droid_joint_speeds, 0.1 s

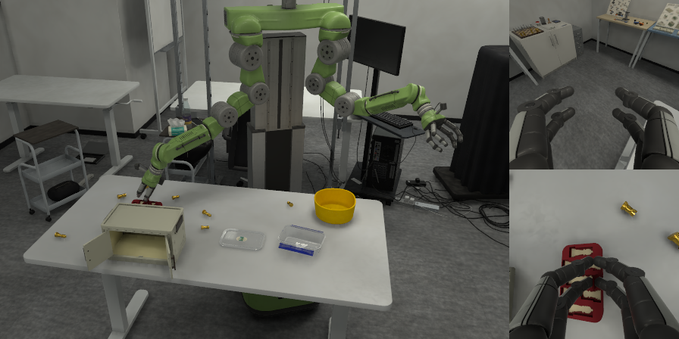R joints 73 -14 65 24 -4 -64 158, 145 -683 81, -19 -42 -88, -91 42 0, 0, tips 18 -7 145, 18 6 146, -18 8 146, -18 -9 147. L joints 36 -22 75 64 42 -74 89, 596 474 407, 82 21 -53, 24 -97 0, 60, tips 18 38 147, 18 -37 146, -18 -37 146, -18 37 146. Torso joints 825. Base. Camera 1965 -621 1130, -86 21 -46, 24 97 0

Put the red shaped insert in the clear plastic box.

[-0.03, -0.22, 0.61, 0.15, 0.31, -0.63, 0.02, 1.00, 0.000, 0.000, 0.000, 0.000, 0.000, 0.000, 0.000, 0.000, 0.000, 0.000, 0.000, 0.000, 0.00, 0.00, 0.00, 0.00, 0.00, 0.00, 0.00, 0.52, 0.000, 0.000, 0.000, 0.000, 0.000, 0.000, 0.000, 0.000, 0.000, 0.000, 0.000, 0.000, -0.001, 0.000, 0.000, 0.00]
